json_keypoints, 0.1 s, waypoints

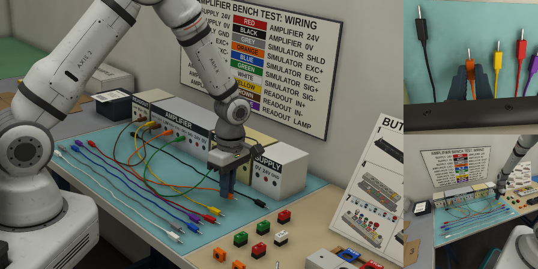R 405 -331 44, 0 0 -100, -93 36 0, 11. Base. Camera -719 -658 700, 86 31 -40, 35 -94 4
{"arm": {"points": [405.2, -330.4, 164.2, 419.0, -336.1, 44.1, 390.3, -325.1, 44.2]}, "base": [0.0, 0.0, 0.000]}

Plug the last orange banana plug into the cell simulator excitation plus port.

{"arm": {"points": [414.0, -326.4, 194.2, 423.4, -328.3, 74.1, 403.7, -325.1, 74.2]}, "base": [-0.2, 0.0, -0.001]}
